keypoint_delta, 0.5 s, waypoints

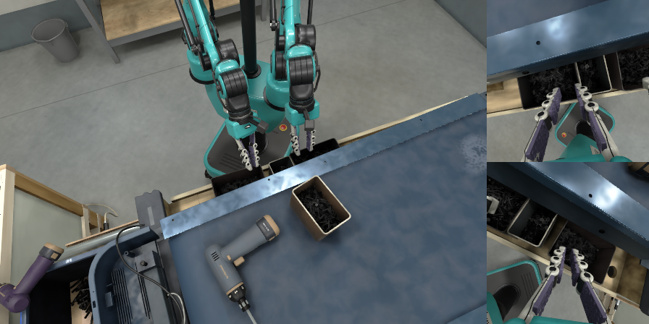R -23 768 376, 15 87 -48, -81 -17 -56, 12. L 140 756 420, 12 94 -32, -94 0 -34, 30. Camera 936, -6 90 44, 100 6 0

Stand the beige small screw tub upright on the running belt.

R494490507496499497504500502 L500500500
